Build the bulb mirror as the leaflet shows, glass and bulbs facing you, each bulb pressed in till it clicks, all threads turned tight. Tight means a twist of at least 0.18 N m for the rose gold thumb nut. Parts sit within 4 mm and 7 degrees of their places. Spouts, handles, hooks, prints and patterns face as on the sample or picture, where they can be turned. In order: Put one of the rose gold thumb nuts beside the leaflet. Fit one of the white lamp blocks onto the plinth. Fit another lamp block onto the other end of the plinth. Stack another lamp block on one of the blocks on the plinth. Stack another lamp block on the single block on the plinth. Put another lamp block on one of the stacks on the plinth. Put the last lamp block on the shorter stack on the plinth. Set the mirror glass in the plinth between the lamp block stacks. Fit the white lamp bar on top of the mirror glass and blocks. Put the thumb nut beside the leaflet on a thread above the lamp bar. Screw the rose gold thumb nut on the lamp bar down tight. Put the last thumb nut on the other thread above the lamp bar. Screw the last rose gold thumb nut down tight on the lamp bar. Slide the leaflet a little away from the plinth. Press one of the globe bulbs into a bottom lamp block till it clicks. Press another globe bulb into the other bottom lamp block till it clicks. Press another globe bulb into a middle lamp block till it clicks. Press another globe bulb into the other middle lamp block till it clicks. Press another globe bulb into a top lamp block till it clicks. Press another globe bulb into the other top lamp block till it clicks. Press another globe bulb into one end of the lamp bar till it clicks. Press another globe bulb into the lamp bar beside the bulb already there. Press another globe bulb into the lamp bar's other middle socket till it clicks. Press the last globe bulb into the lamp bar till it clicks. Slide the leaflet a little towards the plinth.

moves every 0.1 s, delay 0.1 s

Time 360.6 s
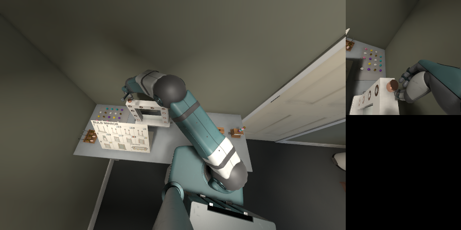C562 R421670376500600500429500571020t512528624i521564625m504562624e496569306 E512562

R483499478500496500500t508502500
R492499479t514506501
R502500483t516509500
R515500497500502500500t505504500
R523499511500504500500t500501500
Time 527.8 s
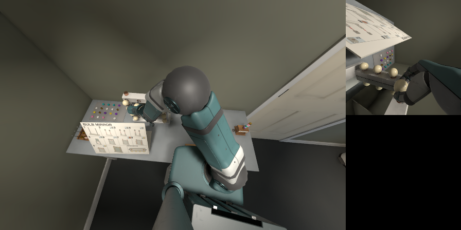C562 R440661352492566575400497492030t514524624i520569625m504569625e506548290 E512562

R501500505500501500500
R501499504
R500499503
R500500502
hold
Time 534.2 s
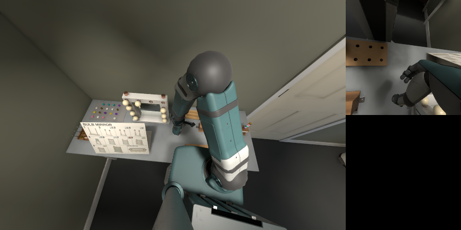C562 R518693325545580539445559441046t515517624i521577625m504577625e519548302 E512562

R545517479483500495500
R544516477483500496500
R543515475482501498500
R542515474481503500500
R540513473482504503500
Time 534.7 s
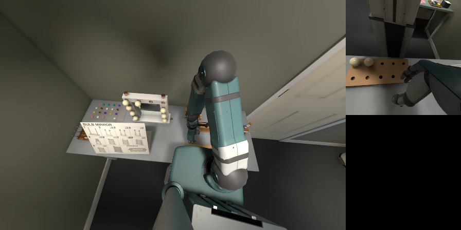C562 R543702311550586512448541425046t515517624i521577625m504577625e530558317 E512562

R537512472483505505500
R534511473484507507500
R531510473485509508500
R527509474487510509500
R525508474489511510500
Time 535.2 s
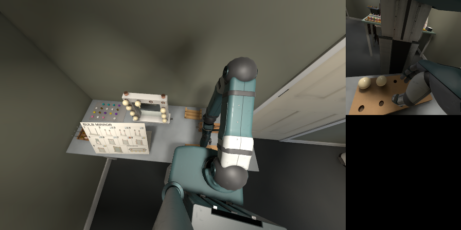C562 R563709294536591477434507425046t515517624i521577625m504577625e561572328 E512562

R522507476491512511500
R519506477493512511500
R515505482495511510500
R511504486497509508500
R507503491498506505500
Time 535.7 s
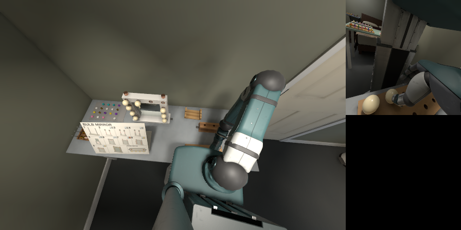C562 R571711283513592462422486439046t515517624i521577625m504577625e583580325 E512562

R504502495499504503500
R501501498
hold
hold
hold
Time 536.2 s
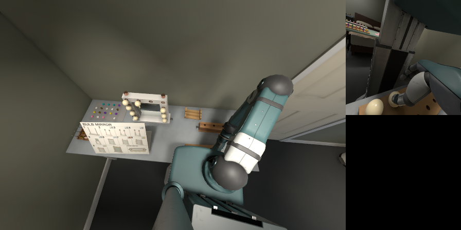C562 R573712281507591460420482443046t515517624i521577625m504577625e591582322 E512562

hold
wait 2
R500504500
R500509500499500500500
R501516501
R501521501
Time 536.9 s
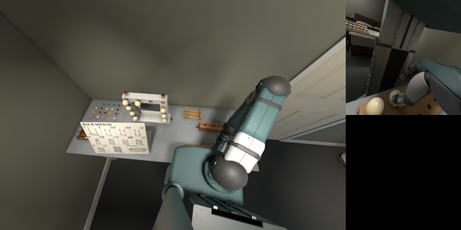C562 R573715281507591459420481444046t515517624i521577625m504577625e591584322 E512562

R501522501500501500500
R501519501
R500514500
R500509500500500500500
R500505500
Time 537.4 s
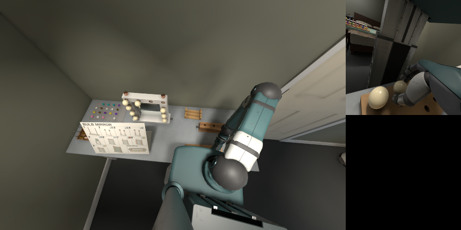C562 R573724281507591459419481444046t515517624i521577625m504577625e593595325 E512562

hold
hold
hold
Rt500505500i500495500m500495500
hold
Rt500505500i500495500m500495500
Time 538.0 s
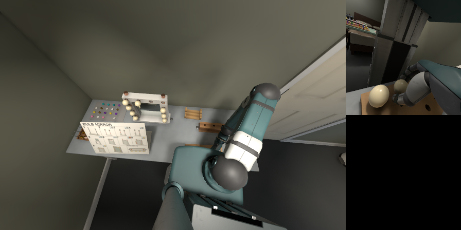C562 R573725281507591459419481444042t515518624i521575625m504575625e593596325 E512562

Rt500504500i500495500m500495500
Rt500504500i500495500m500495500
Rt500499500i500495500m500497500
Rt500504499i500498499
Rt501512497i499495498m500497498
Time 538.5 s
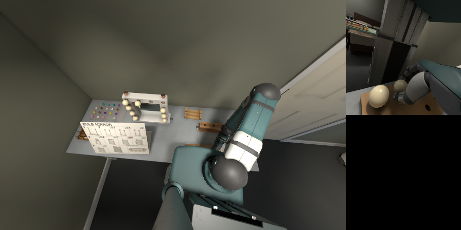C562 R573725281507591459419481444034t515520625i521569626m504570626e593596325 E512562

Rt501520496i499491498m501495498
Rt501514497i499493498m501496498
Rt501512498
hold
Rt501511498
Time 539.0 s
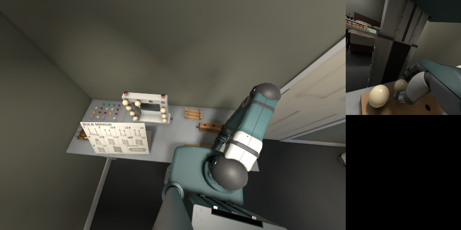C562 R573725281507591459419481444031t515523624i521569625m504570625e593596325 E512562

hold
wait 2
R500496500
R500492500
R500487500
R500483500501500500500
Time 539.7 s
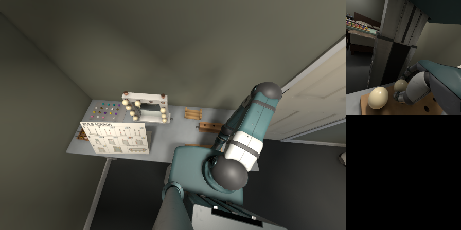C562 R573723281507591459419481444032t515523624i521569625m504570625e593594325 E512562

R500480500
R500479500
R500483500
R500489500
R500495500
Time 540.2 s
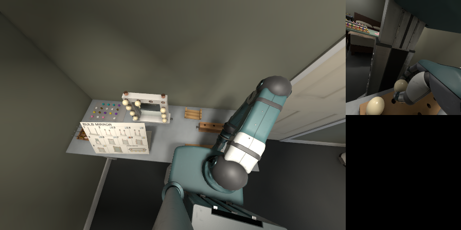C562 R573713281507591460419482444032t515523624i521569625m504570625e591584322 E512562

hold
hold
R498500501500499499500
R496499503501497498500
R492498506502494496500
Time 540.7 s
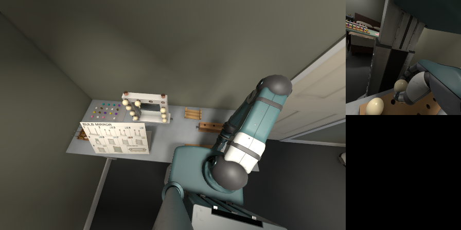C562 R573712281509591460420483443032t515523624i521569625m504570625e590583322 E512562

R489498509503492494500
R485497512505489493500
R482496514507487492500t501513497i500493499m500495499
R479496515509487491500t501515497i500491499
R478496516510487492500t502516496i500490498m500494498
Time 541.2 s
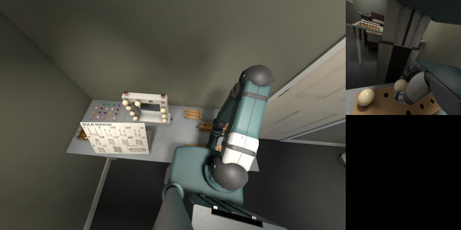C562 R566711288527592472431498428032t515523624i521569625m504570625e573577328 E512562

R477495516511487493500t502517496
R476494517513487494500i499489497m500493498
R474494518514488495500
R472494518515490496500
R469494520516491497500
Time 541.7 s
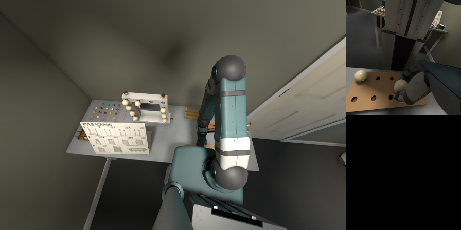C562 R552708298542591501451524416031t515524624i521569625m504570625e544568327 E512562

R467493521517492499500
R466492521518494501500
R464491522518495503500
R463491522518497505500
R462490522518499507500
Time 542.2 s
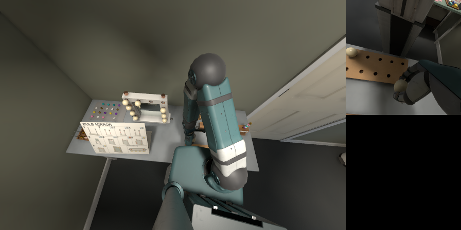C562 R532704310540585535461551423031t515524624i521569625m504570625e522558315 E512562

R462490521517500508500
R461489521516501510500
R460488520516502511500
R460488518515503512500
R460487516514503513500
